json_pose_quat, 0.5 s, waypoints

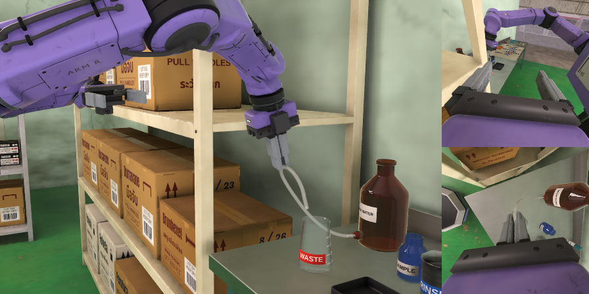R 649 -94 209, 30 7 -95, 95 -15 29, 6. L 390 172 335, 25 -97 -7, -97 -25 -6, 94. Camera 146 -796 373, 45 88 -15, 89 -46 0
{"right": {"position": [0.649, -0.094, 0.209], "rotation": [0.071, 0.744, 0.649, 0.139], "gripper": 0.006}, "left": {"position": [0.390, 0.172, 0.335], "rotation": [0.402, 0.565, -0.464, 0.551], "gripper": 0.094}}

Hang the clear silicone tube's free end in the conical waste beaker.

{"right": {"position": [0.658, -0.100, 0.206], "rotation": [0.125, 0.670, 0.721, 0.129], "gripper": 0.004}}
